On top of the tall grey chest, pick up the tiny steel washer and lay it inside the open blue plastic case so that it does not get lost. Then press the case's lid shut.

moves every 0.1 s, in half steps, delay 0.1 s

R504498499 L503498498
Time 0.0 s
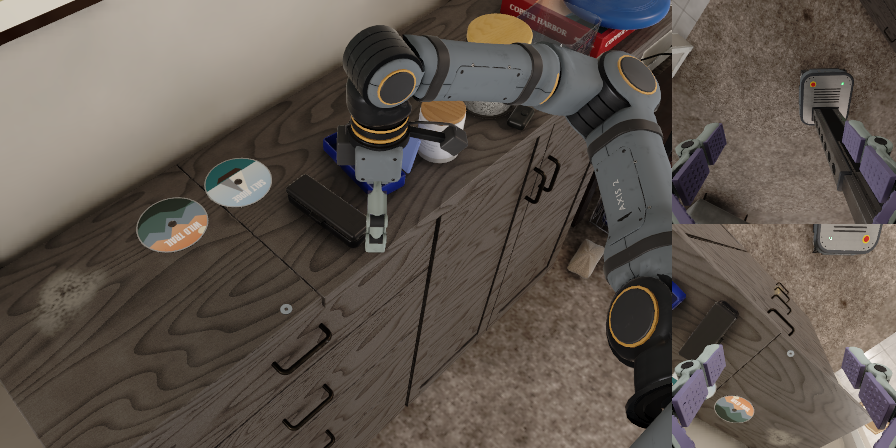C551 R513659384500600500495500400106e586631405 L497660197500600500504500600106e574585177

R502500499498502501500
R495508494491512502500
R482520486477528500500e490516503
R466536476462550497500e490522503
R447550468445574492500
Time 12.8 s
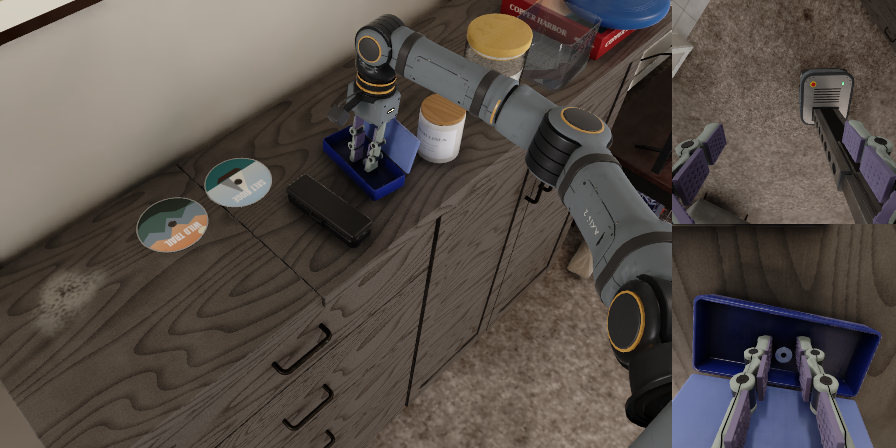C551 R513703456490599492430499572023e579652405 L497659197500600500504500600106e574585177

R502432496
R502432496
R503442495
hold
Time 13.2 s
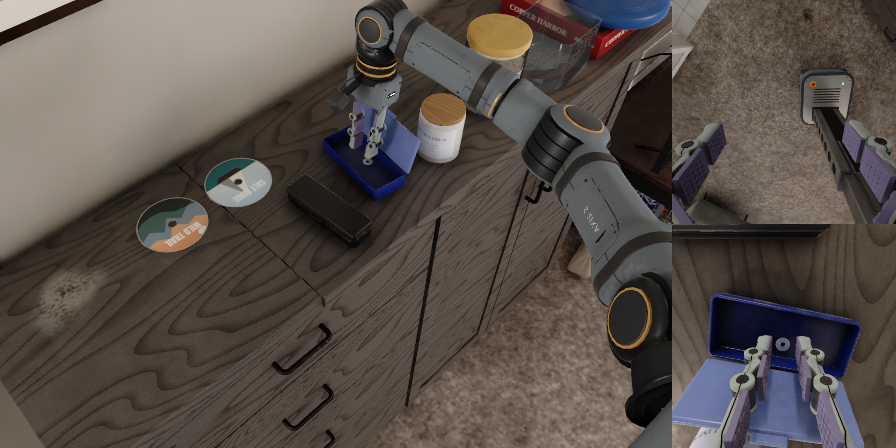C551 R513694456490599492430499572023e578651405 L497660197500600500504500600106e574585177

R503480495
hold
R505496496
hold
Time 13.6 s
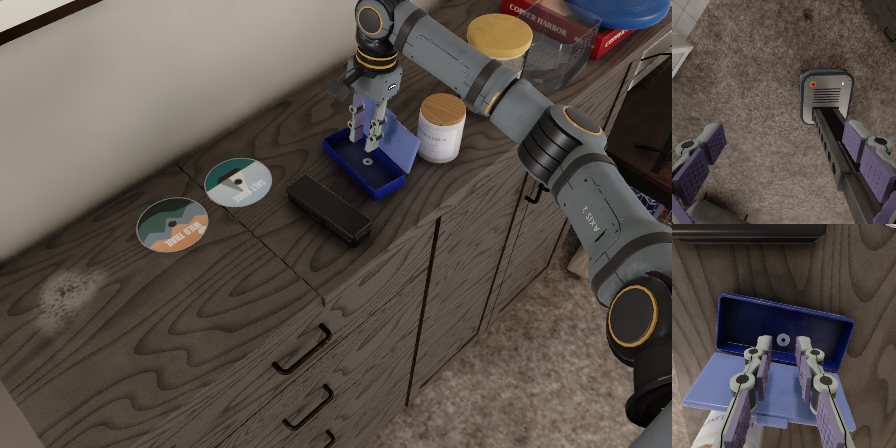C551 R513691456490599492430499572023e576652405 L497660197500600500504500600106e574585177

hold
hold
R503482498500502503500
R503462498501504504496
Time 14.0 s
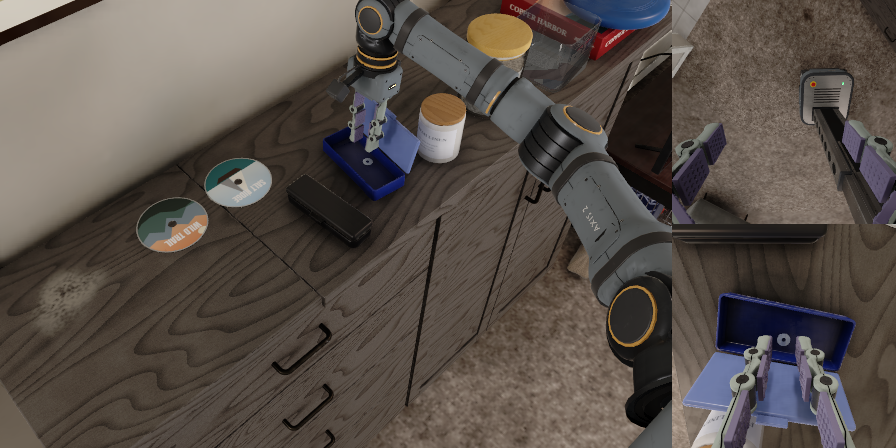C551 R513691456490599492430499572023e577651405 L497659197500600500504500600106e574585177

R510428503499510508500
R516404510499514511493
R535400531497516515500
R550418550496518518500
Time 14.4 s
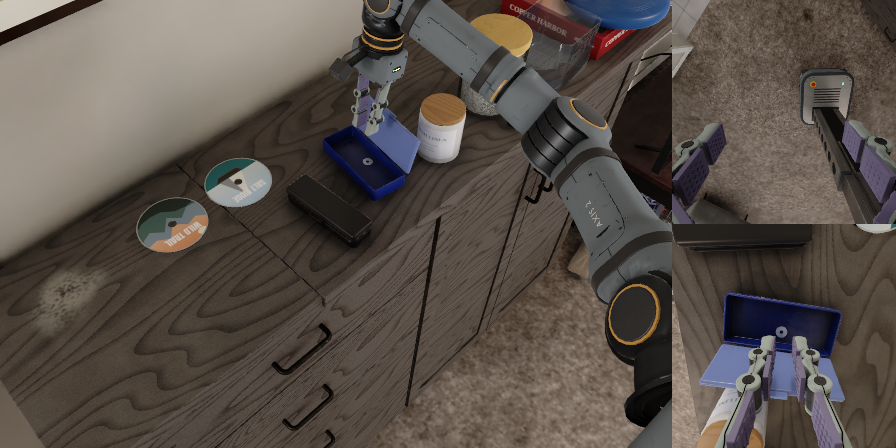C551 R514681457485599492434496575016e577649406 L496660197500600500504500600106e574585177

R562452568497516515497
R568484576497516515500
R558522567497512510500
R543556548498508507500
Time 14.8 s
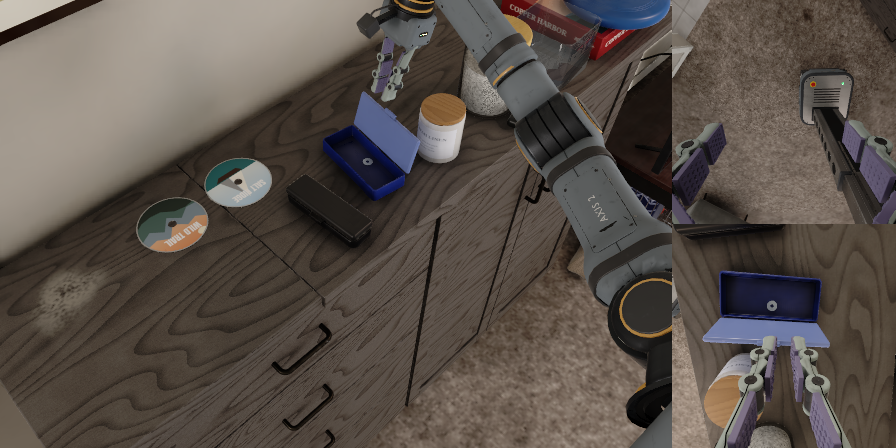C551 R523673468475596492442492581013e574647405 L497659197500600500504500600106e574585177

R524574527
R510578510e538506506
R489554493502502499500e539502505
R470524475
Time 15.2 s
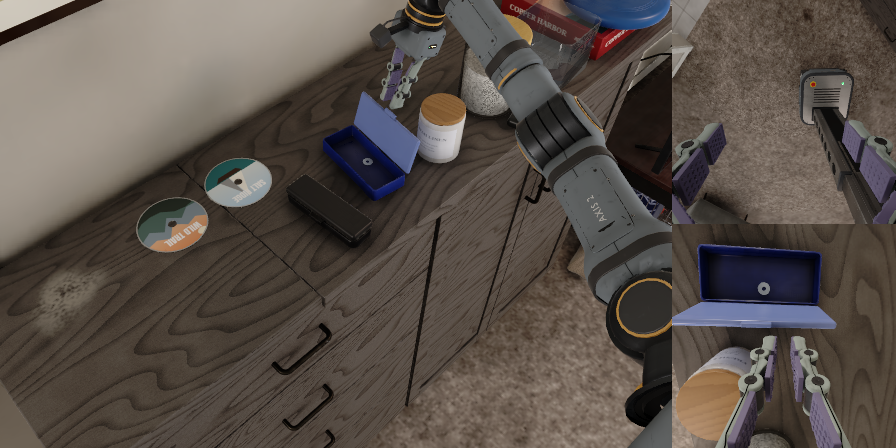C551 R526684473473596491444492582013e575647405 L496660197500600500504500600106e574585177

R449496461502500499500
R436484451500498497500
R429488446
R427500446500498497500
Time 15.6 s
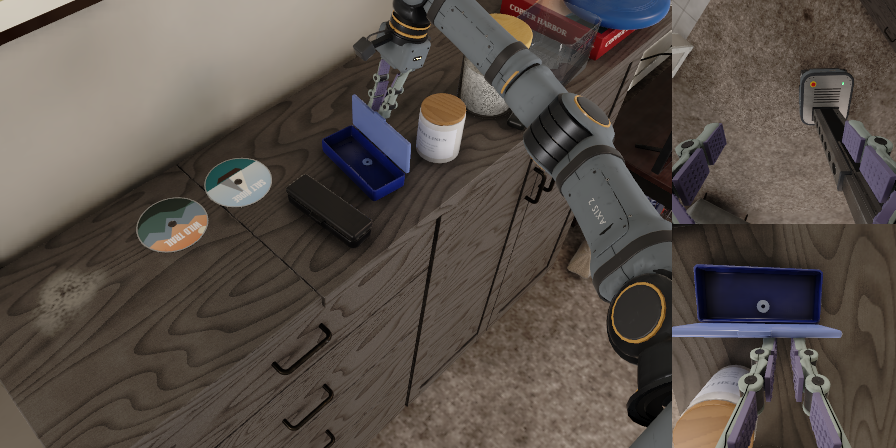C551 R519685468475596492444492582013e577647406 L497659197500600500504500600106e574585177

R435520450500498497500
R446542454499498496500
R462552461499498496500
R478550469500498497500
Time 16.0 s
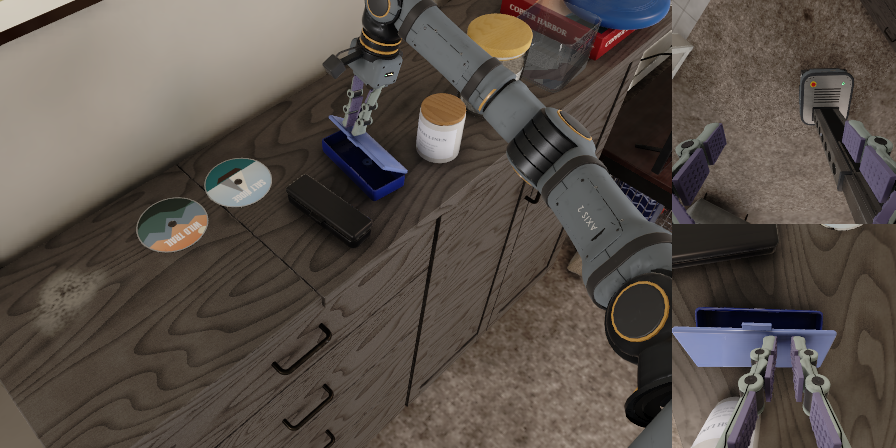C551 R509689460477597492443494582013e573652405 L496660197500600500504500600106e574585177

R490542477
R498532481
R502520486
R503510490
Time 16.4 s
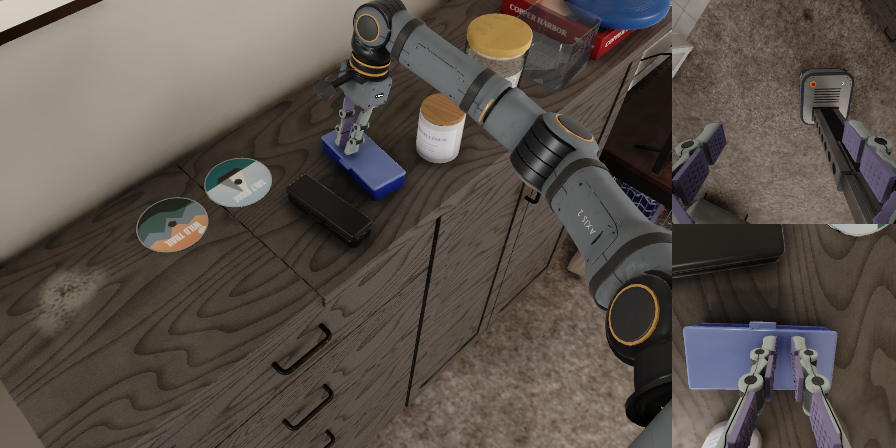C551 R506696457478597492442494581013e575654405 L497659197500600500504500600106e574585177

hold
hold
hold
R500490497
R500474497500500500519
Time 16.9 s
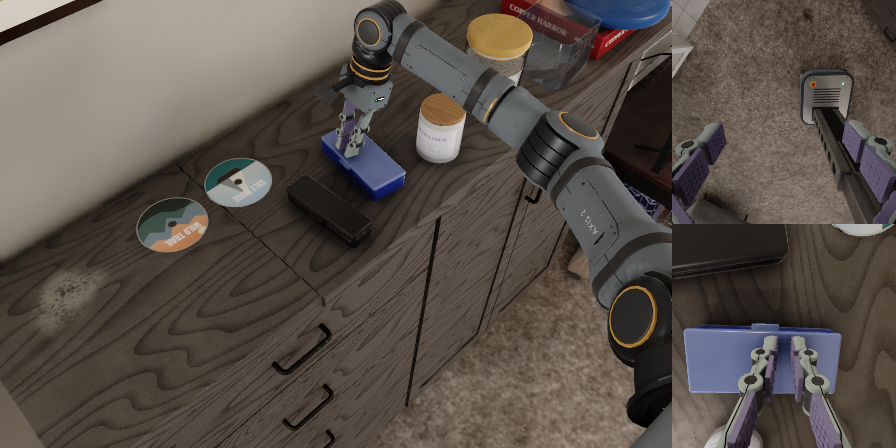C551 R506696457478597492442494581013e576654405 L497660197500600500504500600106e574585177

R502444496
R502416496500500500540
R503394495500500500538
R503390495500500500535
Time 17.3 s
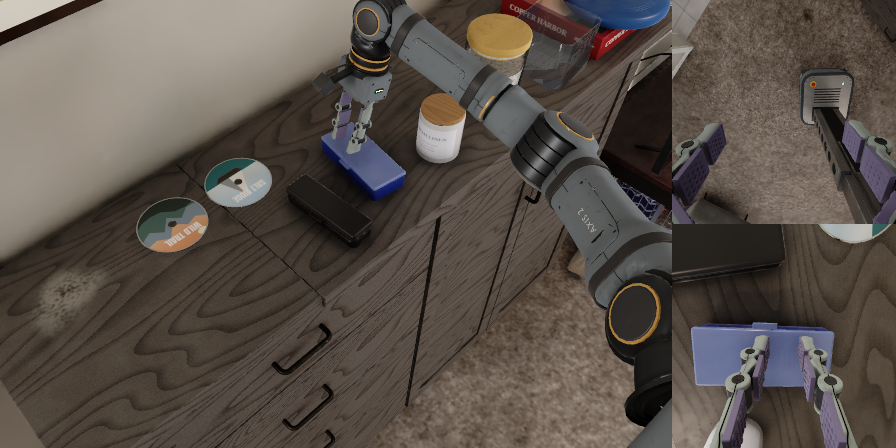C551 R506690457478597492442494581035e574654405 L496659197500600500504500600106e574585177

R503406495
R501432494
R502460496
R502478496
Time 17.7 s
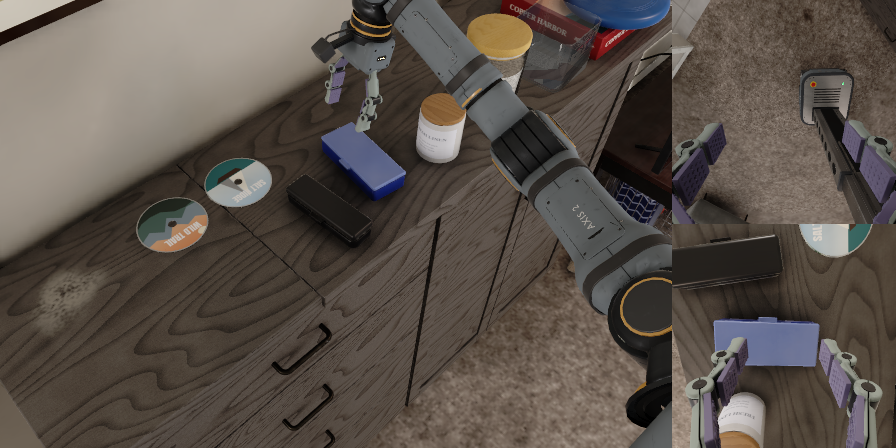C551 R506676457478597491442494581070e566652403 L497660197500600500504500600106e574585177

hold
hold
hold
hold
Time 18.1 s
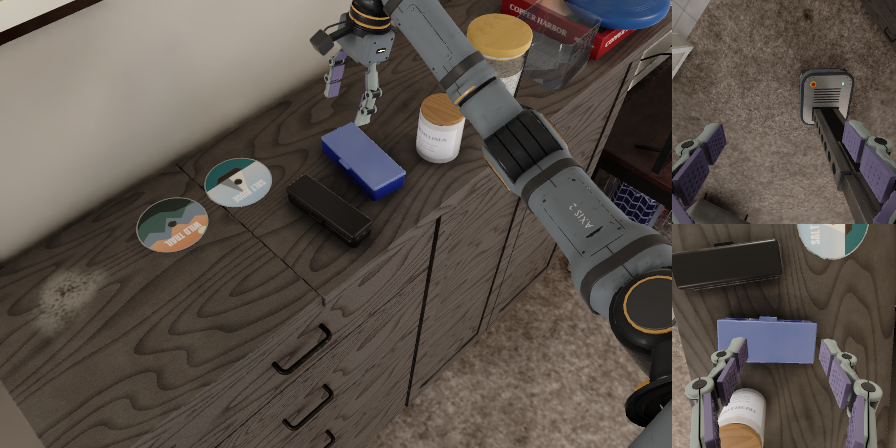C551 R506673457478597491442494581070e564651403 L497659197500600500504500600106e574585177

hold
hold
R502498496
hold
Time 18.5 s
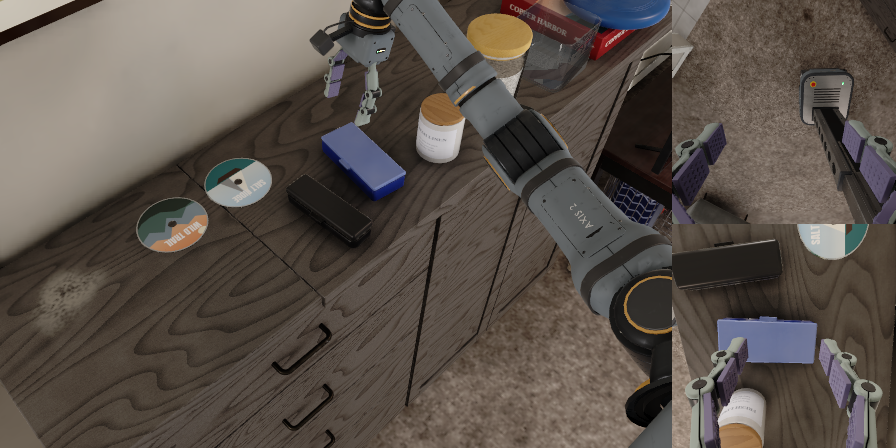C551 R506673456478597492442494581070e564651403 L497660197500600500504500600106e574585177

hold
hold
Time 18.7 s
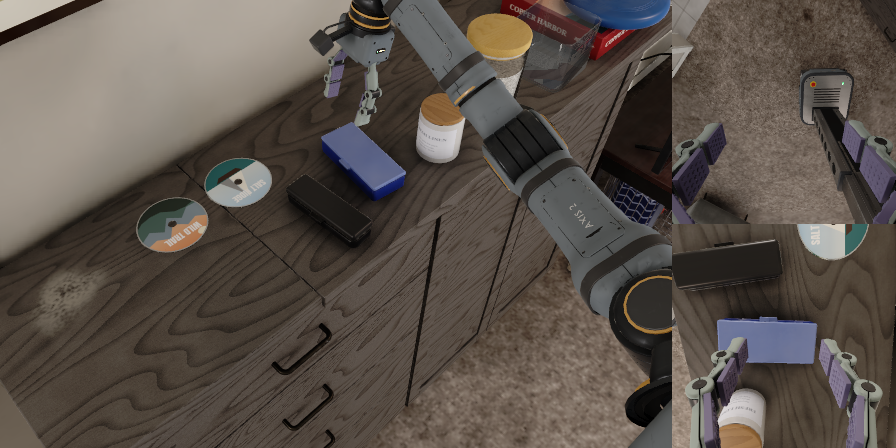C551 R506673456478597491442494581070e564651403 L497660197500600500504500600106e574585177

hold
hold
hold
hold
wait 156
done
